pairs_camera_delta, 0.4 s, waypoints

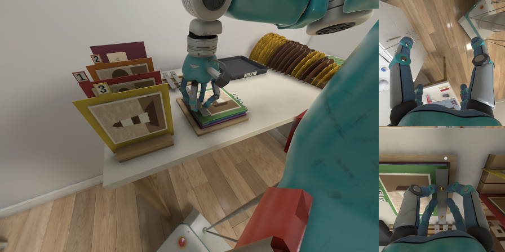R 25 -65 355, 0 69 72, -93 -27 26, 29, tips 0 -20 123, 21 0 123, 0 21 123, -20 0 123. L -519 90 -226, 0 70 71, 71 -50 50, 126, tips 0 73 123, 73 0 123, 0 -73 123, -73 0 123. Base. Head -45 46. Camera 247, 0 -70 -72

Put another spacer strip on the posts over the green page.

R: position x=+1 y=+2 z=+1 rotation rx=-0.6 ry=+0.5 rz=+0.5 grip=-14 thumb thumb_x=+0 thumb_y=+5 thumb_z=-2 index index_x=-6 index_y=+0 index_z=-2 middle middle_x=+1 middle_y=-5 middle_z=-2 ring ring_x=+6 ring_y=+0 ring_z=-2 | L: position x=-1 y=+0 z=+1 rotation rx=+0.4 ry=+0.2 rz=-0.1 | base forward=+0 left=+0 turn_left=+0.0 | head pan=+0.1 tilt=+0.0
